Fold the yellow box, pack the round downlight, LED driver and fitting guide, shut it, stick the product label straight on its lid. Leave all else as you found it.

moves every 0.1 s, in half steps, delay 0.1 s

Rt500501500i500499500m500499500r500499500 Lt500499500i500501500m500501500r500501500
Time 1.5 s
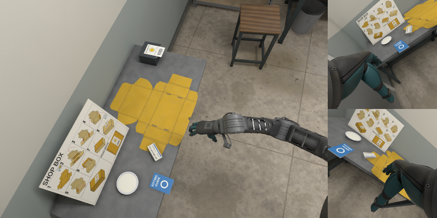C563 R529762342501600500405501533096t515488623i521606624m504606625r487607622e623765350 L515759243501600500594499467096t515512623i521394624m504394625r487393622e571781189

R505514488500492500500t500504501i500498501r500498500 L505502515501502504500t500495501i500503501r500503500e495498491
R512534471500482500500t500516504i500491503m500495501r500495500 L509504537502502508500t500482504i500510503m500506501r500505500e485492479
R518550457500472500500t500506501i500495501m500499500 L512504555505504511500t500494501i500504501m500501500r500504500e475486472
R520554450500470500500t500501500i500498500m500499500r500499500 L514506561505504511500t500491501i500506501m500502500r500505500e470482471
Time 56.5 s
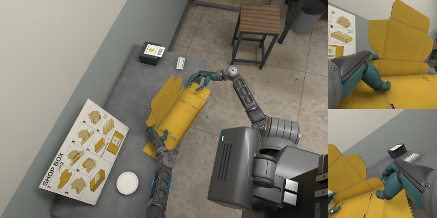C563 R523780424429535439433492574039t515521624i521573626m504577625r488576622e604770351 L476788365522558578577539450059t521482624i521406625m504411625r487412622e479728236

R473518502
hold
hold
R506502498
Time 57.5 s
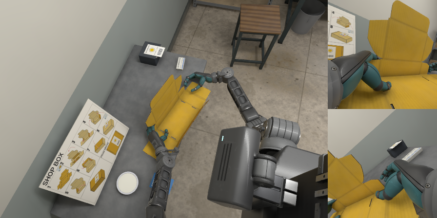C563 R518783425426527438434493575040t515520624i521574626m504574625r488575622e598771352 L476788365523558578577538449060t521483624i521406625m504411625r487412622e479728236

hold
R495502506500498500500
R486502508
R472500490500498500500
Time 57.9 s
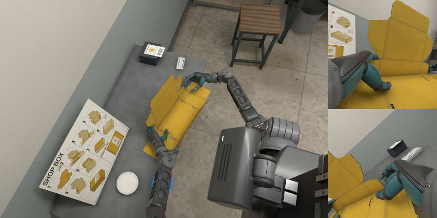C563 R518783426427527437434493575040t515520624i521574626m504574625r488575622e597770353 L476788365523558578577538450060t521483624i521406625m504411625r487412622e479728236

R468500462
R492502446499496498500
R523502445499492498500
R540500446498488499500
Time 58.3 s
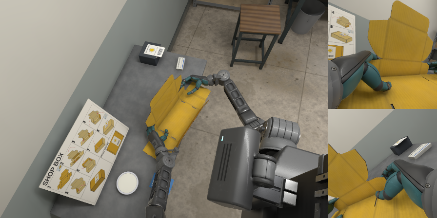C563 R513783419428527436432494573040t515520624i521575626m504574625r488575622e596772350 L476788365523558578577538449060t521483624i521406625m504411625r487412622e479728236

R534502440497486497500
R513502433499488496500
R494500431502490493500i500498499
R473500437510498493500
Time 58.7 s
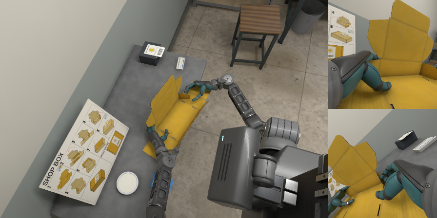C563 R518782408434528430427496568040t515519624i521576626m504574625r488575622e602773344 L476788365523558578577538449060t521483624i521406625m504411625r487412622e479728236

R457498448516506491500i500497499e522502470
R445500462521516494500i500498500e535498477
R442500476522524496500e537494485
R462502486515518500500i500501501e521498487
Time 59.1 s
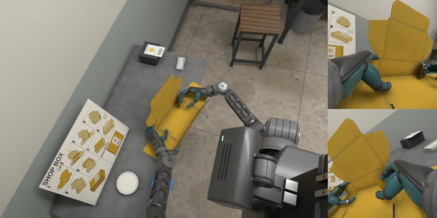C563 R509783399432539438431492571039t515519624i521573625m504574625r488575622e607774337 L476788365523558578577538450060t521483624i521405625m504411625r487412622e479728236

R488502495
R526502509494488500500i500501500
R554502521485474498500i500501500m500502501
R576500531478464496500m500503501
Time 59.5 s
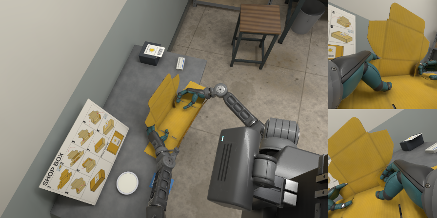C563 R508783399431540439431490572039t515519624i521574625m504573625r488575622e610773337 L476788365523558579577538450062t522485624i521405625m504411625r487412622e479728236

R584500535478466496500t500497500i500504500m500504500r500503500
R591500546485476498500i500503500
R601500551492488500500t500495500i500505500m500504500r500504500
R609502544496496501500i500503500r500503500
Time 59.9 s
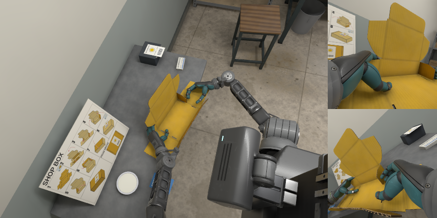C563 R524782407445533423418499558045t515517624i521577625m504578625r488578622e613768350 L476788365523558579577538450062t522485624i521405625m504411625r487412622e479728236

R613504527496498501500t500497500i500503500r500503500
R610506490m500501500
R609506459t500497500i500502500m500502500r500502500
R607508438t500498500
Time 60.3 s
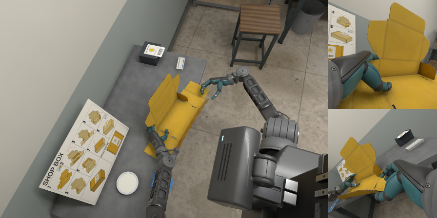C563 R546782410446531422418500557051t515514624i521580625m504580626r488581622e620765351 L476788365523558578577538449062t522485624i521405625m504411625r487412622e479728236

R601506440
R565502459
R528502483
hold
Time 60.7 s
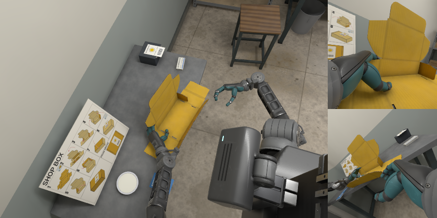C563 R562783400446531422418500557054t515512624i521581625m504581626r488582622e630764339 L477788365523558579577538450061t522484624i521405625m504411625r487412622e479728236

R502500499500500500500
hold
hold
R482502481500496500500
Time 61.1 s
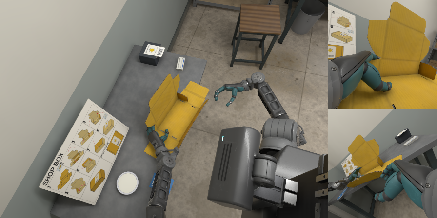C563 R561783400446531422418500557054t515512624i521581625m504582626r488582622e630764339 L476788365523558579577538450062t522485624i521405625m504411625r487412622e479728236

R459502467500494500500
R444500473500494500500
R444500494
R444498521500498500500
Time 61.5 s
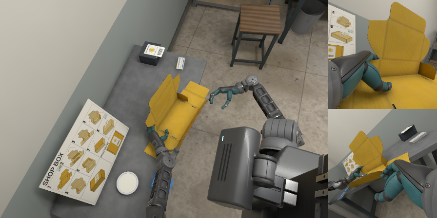C563 R553783396448531420416500554054t515512624i521581625m504581626r488582622e629765337 L476788365523558579577538450062t522485624i521405625m504411625r487412622e479728236

R445498533
R440498531
R436498517t500502500i500499500m500499500r500499500
R436498496t500501500
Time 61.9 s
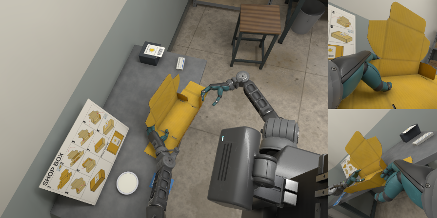C563 R541782402449531420416500554053t515512624i521580625m504581626r488582622e622767345 L476788365523558579577538450062t522485624i521405625m504411625r487412622e479728236

R443498484r500496500
R455498476t500508500i500497500m500497500
R470500478t501517498i500492499m500495499r500494500
R481502479t502525495i500487498m500493498r500496500
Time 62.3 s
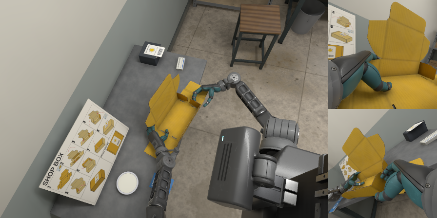C563 R530782399449531420416500554046t515517624i521577625m504579626r488578622e617768346 L476788365523558579577538450062t522485624i521405625m504411625r487412622e479728236

R485502479t502522495i500487498m500492498r500495500
R487502479t501512497i500492499m500493499r500493500
R488502474t501501500i500498500m500496500r500493500
R484504469t501499502m500498501r500494500
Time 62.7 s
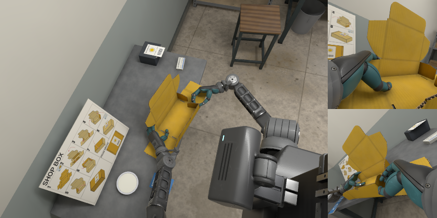C563 R528782397449531420416500554019t514534621i521565624m504570624r488571622e616769344 L477788365523558579578538450062t522485624i521405625m504411625r487412622e479727236

R483504465t501497502i500502501m500500501r500496500
R484504467
R486506467
R488506468
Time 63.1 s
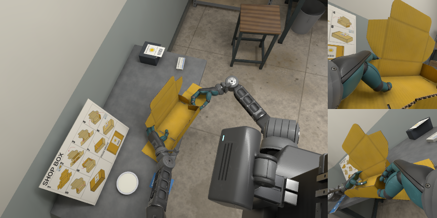C563 R527782394449531420416500554027t513525623i521566624m504569625r488566622e617770342 L476788365522557579578538450062t522485624i521405625m504411625r487412622e479727235

R486508467
R488506474
hold
R493504492t503509499
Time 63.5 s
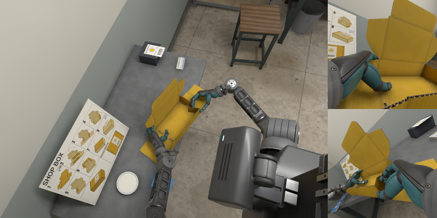C563 R526782390449531420415500553032t513521624i521566624m504569625r488566622e617770340 L476788364522557579578538450063t522485624i521405625m504411625r487412622e479727235

R500502506t502511498i500499500
R504500513t502512498i500498500m500499500
R504500513t501512498
R507500515t501507499i500499500r500501500
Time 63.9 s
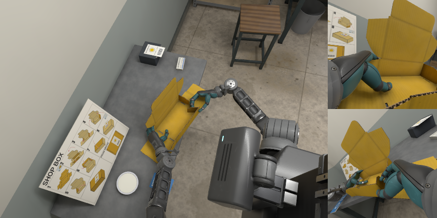C563 R525782391449531420416500554028t515525624i521567625m504569625r488566622e617770340 L476788364522557579578539450063t523486624i521405625m504411625r487412622e479728236

R507500517t501498500i500504500m500504500r500506500
R510500520t500493501i500507501m500506501r500509500
R515500521t500492501i500508501m500506501r500508500
R521500521t500491500i500509500m500506500r500507500
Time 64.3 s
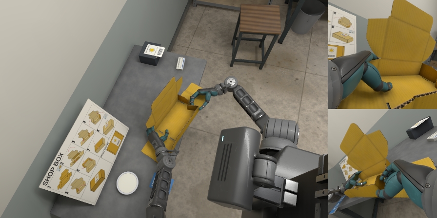C563 R526782394449531420416500554036t515522624i521571625m504573625r488573622e616770342 L476788364522557579578539450063t523486624i521405625m504411625r487412622e479728236

R524500524t500494500i500507500m500504500
R526502525t500495500i500507500m500505500r500506500
R530502531t500496500m500505500r500505500
R539502545t500496500i500503500m500505500r500505500
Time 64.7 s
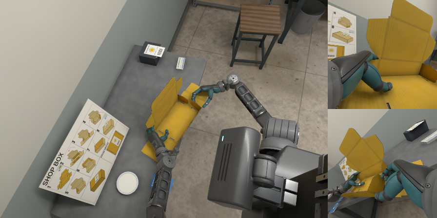C563 R530782399449531420416500554050t515514625i521580626m504579625r488579622e617769345 L476788364522557579578539450063t523486624i521405625m504411625r487412622e479728236

R547500559
R537500545
hold
hold
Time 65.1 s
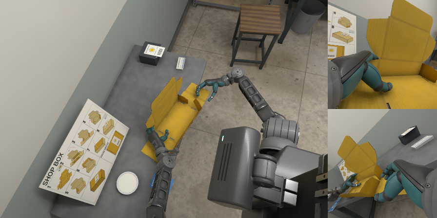C563 R537782409449531420416499554056t515511624i521582625m504583625r487583622e617766352 L476788364522557579578538450064t523486624i521405625m504411625r487412622e479728236

hold
hold
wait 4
R504502472499504498500
R503502447499508498500t500502500r500499500e529512443
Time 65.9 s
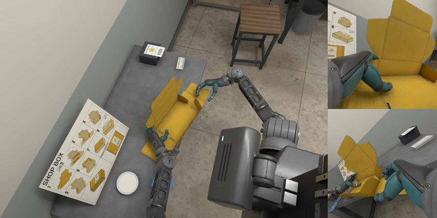C563 R537782408449531420416500554056t515511624i521582625m504583625r487583622e617766352 L476788364522557579578539450064t523486624i521405625m504411625r487412622e479728236

R489502436500508500500t500501500i500499500m500498500e523514439
R472500448500506500500t500504500i500496500m500496500r500496500
R462498464t500508500m500498500
R465500475t501516498i500492499m500496499r500495500
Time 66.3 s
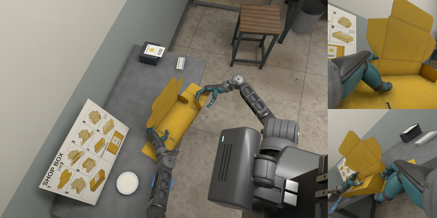C563 R534782398445531422418500558054t515512624i521581625m504581625r488582622e620768342 L476788364522557579578538450063t523486624i521405625m504411625r487412622e479728236

R475500480t502524495i500487498m500493499
R480500483t502522495i500487498m500491499r500495500
R486500481i500490498m500493499r500494500
R485502479
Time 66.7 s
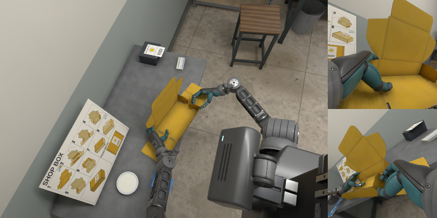C563 R528782394445531423419500558023t515533621i521568624m504574624r488576622e619770340 L476788364522557579578538450063t523486624i521405625m504411625r487412622e479728236

R482502474t502507498i500496499m500498499
R481504470t503508498
R480504468t503510497i500496499m500499500
R482504468t503512496m500499500
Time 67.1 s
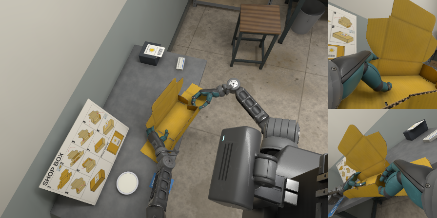C563 R527782392445532423419501558018t514534621i520565623m504570623r488572622e619770338 L476788364522557579578538450062t522485624i520405625m504411625r487412622e479727235

R482504468i500496499
R479506467
R479508465t504507499i500498500
R479506467t503502501i500502501m500502501
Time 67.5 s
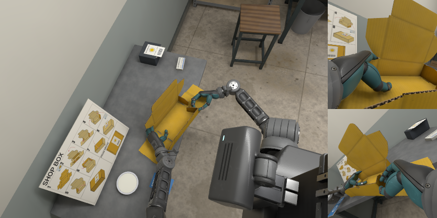C563 R527782390445532423419501558016t513535620i520564623m504569623r488572622e619770336 L475788364522557579578538451063t521485624i520403624m504411625r487412622e479727235

R483506472t503497502i500505502m500504501
Rt503492503i501509503m500505502
Rm500504501
hold
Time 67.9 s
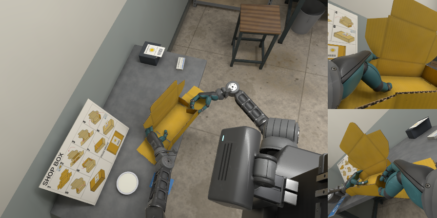C563 R525782388445532423419500558025t512530622i520568624m504573624r488572622e619770335 L475788364522557579579538451065t522486624i519401624m504411625r487412622e479728235

Rt502506500i500497500m500496500r500496500
R504502499t500508499i500495499r500495500
Rt500509499i500494499m500496500
Rt500511498i500494499m500497500r500497500
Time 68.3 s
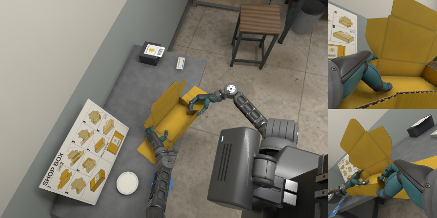C563 R523782385445531422419500558031t515525624i521570625m504571625r488568622e619771334 L475788364522557579578538450065t522487624i519402624m504411625r487412622e479728235

Rt500513497m500497499
Rt501514497i500495499m500497499r500498500
Rt501515496i500494498m500497499r500498500
R504502499500502500500t501516496
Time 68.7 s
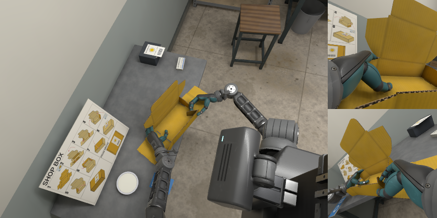C563 R524782385445531422419500558026t515526624i521567625m504567624r488565622e619771334 L475788364522557579578538450065t523487624i519402624m504411625r487412622e479728235

R506500498501508502500t501517496i500493499m500498500e512496490 L523522501
R506500498502512501500t501518495i500493499e521494485
R508500498502514501500t501518495i500492499m500498500r500499500e524492482 L523524501
R505500496502514501500t500509498i500496499m500499500e521494479
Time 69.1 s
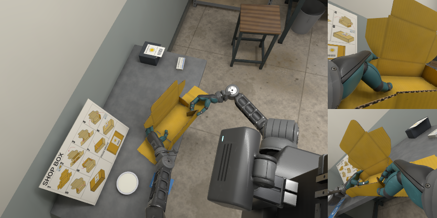C563 R524782385441531425421500561021t515529624i521565625m504565624r488564622e621770332 L475788364522557579578538451065t523487624i520402624m504411625r487412622e479728236

R505502494501514502500t500499500i500500499m500501500r500501500e522492477
R504502493502518501500t500497500i500502499m500502500e525490474
R503502491502524501500t500495500i500504500m500504500r500504500e533486465
R503500489502530499500t500499500i500502500m500501500r500501500e537482457 L523524499
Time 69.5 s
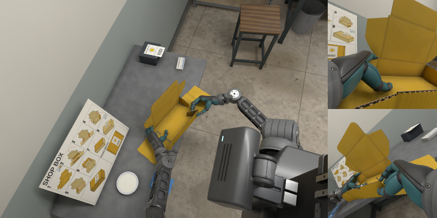C563 R524782384434531432428498569022t515528624i521565624m504565624r488564622e626768328 L475788364522557579578538450066t523487624i520402624m504411625r487412622e479728235

R502500487502536499500t501498500i500503500m500503500r500502500e540478452
R499500484502538499500t501493501i500508501m500507501r500510500e539476450
R499502482502540499500t501492500i500510501e538476453
R499500484502532499500t501496500i500505501m500503501r500505500e532476469
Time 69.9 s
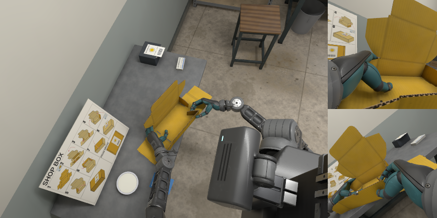C563 R523782382420532449446497584032t515523624i521570624m504569624r488568622e634764319 L475788364522557579578538450065t523487624i520402624m504411625r487412622e479728235

R503500489500514500500e525482499
R503498495498496501500t500506500r500495500e518486524 L523524501
R503500497498488499500t500510499i500497499e515490535
R503500497498488499500
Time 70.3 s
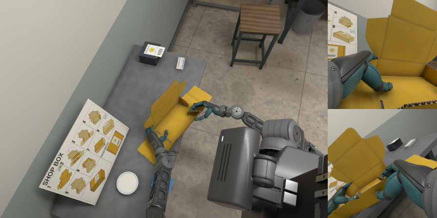C563 R521782380414532459456497590040t515519624i521576625m504573625r488573622e639760317 L475788364522557579578538450065t523487624i520402624m504411625r487412622e479728236

R503502497498490499500t502508499i500496500m500497499r500498500e506496525
R503500497498490501500t501507499i500496500m500496499
R503500497499488498500t501508499i500495500m500495499
R505500496498486499500t501508498i500495499m500495499r500498500
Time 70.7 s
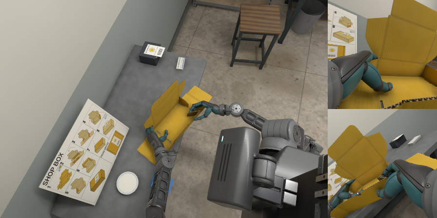C563 R521782379418532452449498586031t515525624i521572625m504571625r488569622e641759322 L475788364522557579578538450066t523487624i520402624m504411625r487412622e479728236

R506500498497486497500t502509498i500495499m500495499r500497500
R506502498498488499500t502510498i500495499m500496499
R506500498498488499500i500496499m500496499r500498500
R507500496498490499500t502510498i499495499m500496499r500498500
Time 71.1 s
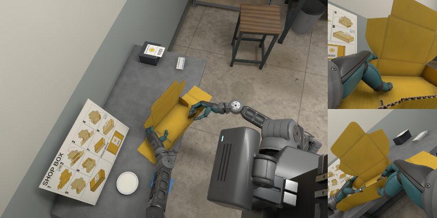C563 R521782378423532445442500581021t515531623i521567624m504566624r488567622e640759327 L475788364522557579578538450066t523487624i520402624m504411625r487412622e479728236

R506500498t502510498i499495499m500495499r500498500
R506500500499498498500t502510497i500494499r500497500
Rt502510497i500494499m500495499r500497500
Rt502511497i500494499m501496499r500497500
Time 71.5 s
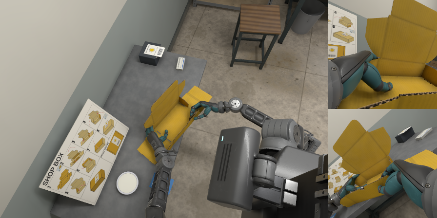C563 R521782377426532441438502578010t515537622i520562623m504562623r488564622e640759329 L475788364522557579578538450065t523487624i520402624m504411625r487412622e479728236

Rt501512496i500494499m500498500
Rt501513495i500494498m500498500r500498500
Rt502514495i500492498m500496500r500497500
Rt502515494i500492497m500495499
R505502503502504499500t502516494i499491497r500498500
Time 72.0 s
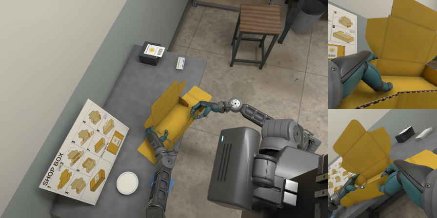C563 R522782377426532441438502578005t515539622i521559623m504559624r488560622e641759329 L475788364522557579578538450065t524487624i520402624m504411625r487412622e479728236

R505500503502508501500t501512496i499493498
R507500504502510501500t500504499i500498500m500499500
R508500506502510501500t500499500i501501500m500501500r500501500
R509500508502508501500t500498500i501503500m500503500r500504500
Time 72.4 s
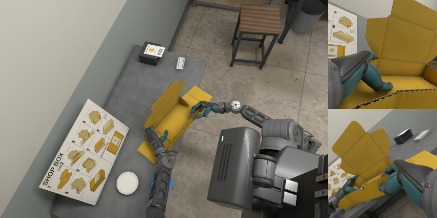C563 R521782378423532444441500581005t515539623i520559624m504559624r488559622e641759327 L475788364522557579578538450065t524487624i520402624m504411625r487412622e479728236

R509502508t500502499i500500499m500501500r500501500
R510502512500498500500t500501499i500501500m500502500r500502500
R511502515500490500500t500499499i500503500m500504500r500504500
R513502521500480500500t500489500i500513501m500510501r500510500
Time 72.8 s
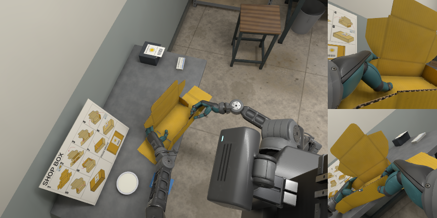C563 R522782379422532447444499583011t515534623i521561624m504560624r488561622e640759325 L475788364522557579578538450065t524487624i520402624m504411625r487412622e479728236

R514500527498472501500t500491500i500510501m500506501r500507500
R517500528498470499500t500485501i499515501m500510501r500510500
R519500528498472499500t500488500i500506500m500506500r500506500
R525500526500482500500t500487500i500505500m500508500r500508500
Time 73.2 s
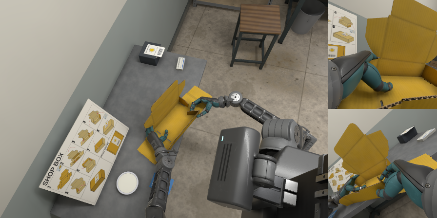C563 R524782384431531434431500572034t515522624i521574625m504569625r488570622e637760335 L475788364522557579578538450066t524487624i520402624m504411625r487412622e479728236

R528500525500490500500t500496500m500505500
R532502524t500499500i500503500m500506500r500506500
R535502525t500499500i500504500m500506500r500506500
R547502538i500504500
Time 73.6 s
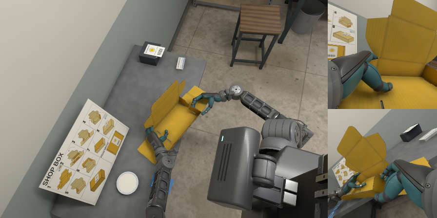C563 R528782389437531428425500566051t515513624i521579625m504578625r488578622e636759341 L475788364522557579578538450066t524487624i520402624m504411625r487412622e479728236

R559502551502500499500
R556502540513506502500
R543504516526512509500
R532506496533518511500
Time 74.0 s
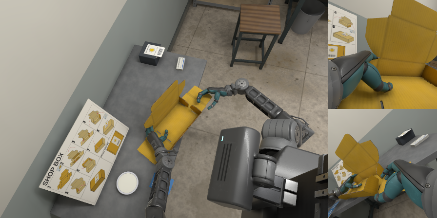C563 R537782397436532430425497567056t515511624i521582625m504582625r487583622e637758342 L475788364522557579578538450066t524487624i520402624m504411625r487412622e479728235

R530506495535518512500e501514435
R530504497536518510500e502510439
R530504497537518512500e507502448
R530506495537518512500e500506444
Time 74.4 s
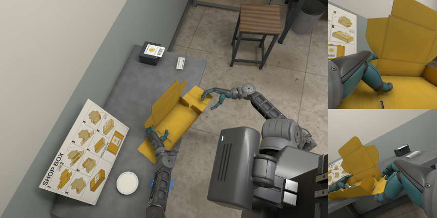C563 R542783398426542447435475571056t515511624i521582625m504582625r488583622e637761329 L475788364522557579578538450066t524487624i520402624m504411625r487412622e479728236

R530506495535518512500
R529508498535518512500
R526508496535516512500
R526510496536516510500e467516447
